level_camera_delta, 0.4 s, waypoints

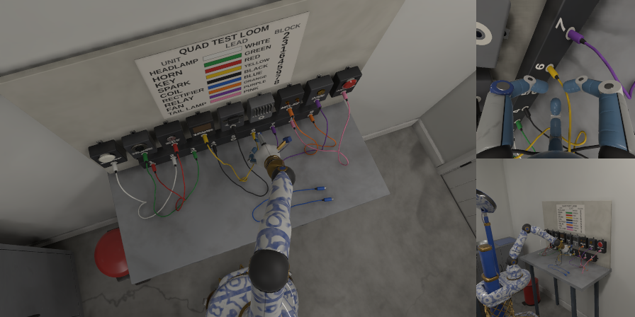R 75 1127 436, -25 67 70, 23 74 -63, 27, tips 0 -21 132, 19 11 133, -19 11 133. Base. Camera 1225, 0 95 32, 100 0 0

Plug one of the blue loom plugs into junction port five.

R521486477498489499499t500499500i500500500m500500500 B500500500
